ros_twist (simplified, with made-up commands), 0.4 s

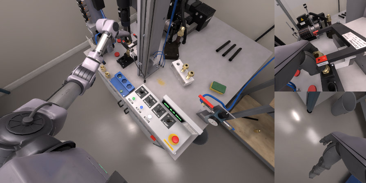R 7 -414 589, -67 -19 -71, 73 -5 -68, 96, tips 15 -12 123, 26 106 124, 5 106 125, -16 106 122, -40 102 103. L 630 476 998, -1 -26 -97, -100 4 0, 15, tips 14 -31 124, 22 -61 125, 5 -61 125, -11 -40 58, -27 -38 54. Base. Head 40 68. Camera 203 36 1635, 29 24 -93, 64 -77 0

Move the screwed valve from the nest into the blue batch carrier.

right_twist: {linear: {x: 0.000, y: 0.000, z: 0.000}, angular: {x: 0.00, y: 0.00, z: 0.00}}
right_gripper: {position: 0.096}
right_thumb: {thumb_x: 0.000, thumb_y: 0.000, thumb_z: 0.000}
right_index: {index_x: 0.000, index_y: 0.000, index_z: 0.000}
right_middle: {middle_x: 0.000, middle_y: 0.000, middle_z: 0.000}
right_ring: {ring_x: 0.000, ring_y: 0.000, ring_z: 0.000}
right_little: {little_x: 0.000, little_y: 0.000, little_z: 0.000}
left_twist: {linear: {x: -0.014, y: 0.013, z: 0.049}, angular: {x: 0.07, y: -0.05, z: 0.03}}
left_gripper: {position: 0.001}
left_thumb: {thumb_x: 0.000, thumb_y: 0.000, thumb_z: 0.000}
left_index: {index_x: 0.000, index_y: 0.000, index_z: 0.000}
left_middle: {middle_x: 0.000, middle_y: 0.000, middle_z: 0.000}
left_ring: {ring_x: 0.000, ring_y: -0.003, ring_z: -0.003}
left_little: {little_x: 0.000, little_y: -0.002, little_z: -0.002}
cmd_vel: {linear: {x: 0.000, y: 0.000}, angular: {z: 0.000}}
head: {pan: 0.00, tilt: 0.00}
